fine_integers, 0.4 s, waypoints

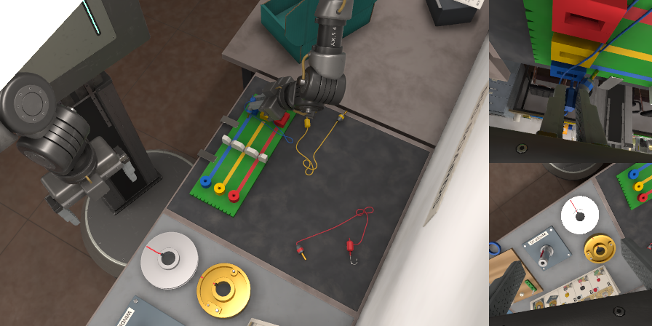R 371 -106 394, 0 0 -100, 0 100 0, 110. L 244 359 61, -68 -23 -70, 32 -95 0, 13. Base. Camera 799 -107 1166, -36 26 -90, 66 75 -5
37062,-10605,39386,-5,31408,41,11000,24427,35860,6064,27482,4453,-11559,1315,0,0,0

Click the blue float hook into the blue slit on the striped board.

37213,-10340,39362,-8,31423,2,11000,24452,36138,5086,27603,4532,-11251,22,12,0,1
